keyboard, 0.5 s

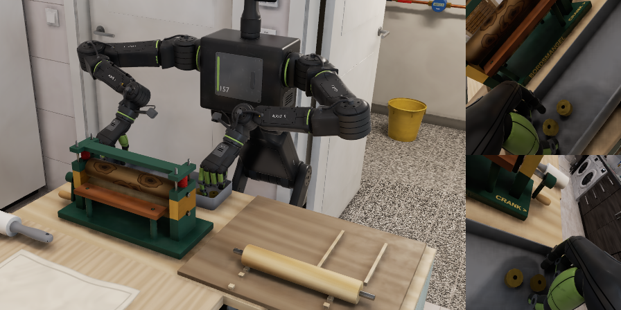R -338 757 1527, 1 100 0, -72 0 -69, 27, tips 15 18 124, 15 75 125, 7 45 66, -10 43 58, -22 41 52. L -34 755 1382, 0 100 0, 73 0 69, 28, tips 15 -18 124, 15 -76 126, 6 -45 65, -10 -42 58, -21 -41 52. Base. Camera 1648, 1 42 91, 100 -3 0

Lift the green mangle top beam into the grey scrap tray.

R> d1 r83 s21 q1 l1 z7 thumb 0 2 0 index 0 -2 0 middle 0 -1 6 ring 0 0 2 little 0 -1 3 L> a9 r80 s17 i1 q2 z7 thumb 0 -1 0 index 0 1 0 middle 0 1 5 ring 0 1 5 little 0 1 4
